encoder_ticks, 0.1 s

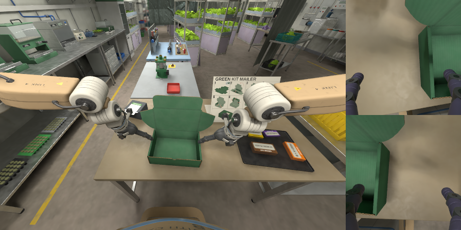R joints 104 31 -111 121 -67 -15 -89, 395 -198 129, 29 7 -95, -5 -100 -9, 126, tips 0 -72 147, 0 72 147. L joints 102 29 -108 111 -66 -10 -104, 422 177 129, 26 -11 -96, -9 -99 8, 126, tips 0 74 146, 0 -74 147. Torso joints 523. Base. Head 0 44. Camera 103 0 596, 72 0 -70, 0 -100 0
3229,2400,784,3421,1281,1881,1036,126,0,-72,147,0,72,147,3205,2374,814,3311,1300,1930,867,126,0,74,146,0,-74,147,523,0,0,2048,2049,2549

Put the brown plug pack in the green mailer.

3229,2400,784,3421,1281,1880,1036,126,0,-75,146,0,74,147,3205,2374,814,3311,1300,1929,867,126,0,74,146,0,-74,146,523,0,0,2048,2047,2548
